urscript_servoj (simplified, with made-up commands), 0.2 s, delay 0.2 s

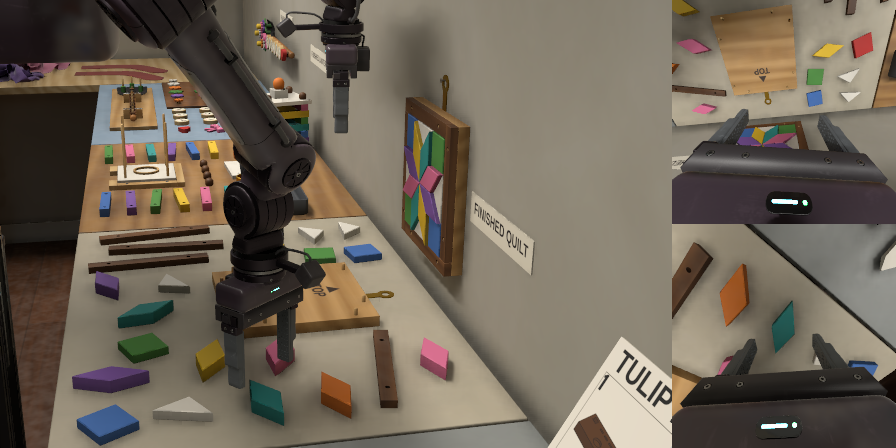R joints 69 71 -121 112 -43 -24 -7, 290 -324 62, 0 -1 -100, -77 -64 0, 80. L joints 105 20 -114 96 -70 12 154, 478 67 286, 0 0 -100, 19 98 0, 101. Torso joints 891. Base. Camera 151 -1359 600, 21 92 -32, 98 -22 1
right: servoj([1.2093, 1.2405, -2.1158, 1.9498, -0.7497, -0.4102, -0.1308])
right: rq_move(69)
left: servoj([1.8405, 0.3558, -1.9899, 1.6791, -1.2254, 0.2128, 2.6824])
left: rq_move(22)
set_torso([0.891])
set_base([0.000, 0.000, 0.0000])

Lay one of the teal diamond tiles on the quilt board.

right: servoj([1.1640, 1.1867, -2.1311, 1.8813, -0.6843, -0.4013, -0.1457])
right: rq_move(128)
left: servoj([1.7492, 0.4288, -2.0538, 1.9368, -1.1311, 0.0078, 2.5654])
left: rq_move(129)
set_base([0.000, 0.000, -0.0001])
